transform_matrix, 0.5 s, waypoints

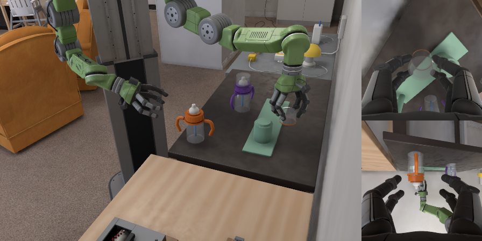R 320 40 953, 42 79 -45, -88 47 0, 82, tips 19 -49 146, 18 49 146, -18 48 147, -18 -49 146. L 538 439 933, 6 0 -100, -6 -100 0, 38, tips 19 27 146, 18 -27 146, -18 -27 146, -18 27 146. Base. Camera 1322 -171 1516, -81 23 -53, 31 95 -7
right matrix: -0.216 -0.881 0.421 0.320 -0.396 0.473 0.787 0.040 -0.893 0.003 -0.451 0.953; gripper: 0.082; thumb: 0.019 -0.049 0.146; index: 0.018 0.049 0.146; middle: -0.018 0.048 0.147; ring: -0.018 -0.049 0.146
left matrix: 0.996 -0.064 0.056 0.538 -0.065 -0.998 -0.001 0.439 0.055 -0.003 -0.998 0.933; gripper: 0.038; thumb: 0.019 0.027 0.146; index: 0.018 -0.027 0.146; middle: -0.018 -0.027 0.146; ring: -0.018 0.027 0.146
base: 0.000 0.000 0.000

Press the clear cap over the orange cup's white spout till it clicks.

right matrix: -0.217 -0.881 0.421 0.321 -0.396 0.474 0.787 0.040 -0.892 0.004 -0.451 0.953; gripper: 0.083; thumb: 0.019 -0.050 0.146; middle: -0.018 0.049 0.147
left matrix: 0.997 -0.057 0.043 0.489 -0.058 -0.998 0.026 0.265 0.042 -0.028 -0.999 1.006; gripper: 0.024; thumb: 0.018 0.017 0.143; index: 0.018 -0.011 0.141; middle: -0.018 -0.011 0.141; ring: -0.018 0.011 0.141
